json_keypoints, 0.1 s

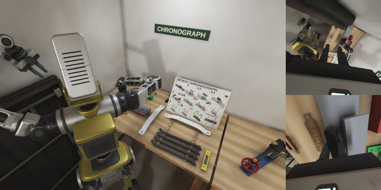R 412 -279 61, 0 0 -100, 52 -85 0, 23. L 327 182 503, 16 -38 -91, 64 -66 39, 26. Base. Camera -547 -18 886, 72 -34 -61, -43 -90 -1
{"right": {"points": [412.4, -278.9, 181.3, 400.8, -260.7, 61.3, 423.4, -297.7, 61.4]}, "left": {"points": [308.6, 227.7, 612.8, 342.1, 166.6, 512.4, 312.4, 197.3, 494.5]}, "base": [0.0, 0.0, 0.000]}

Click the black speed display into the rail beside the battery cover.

{"right": {"points": [412.4, -279.4, 161.3, 406.8, -270.6, 41.4, 417.4, -288.0, 41.3]}, "left": {"points": [311.6, 226.7, 612.4, 344.8, 165.8, 511.8, 315.1, 196.4, 494.1]}, "base": [0.1, 0.1, 0.000]}
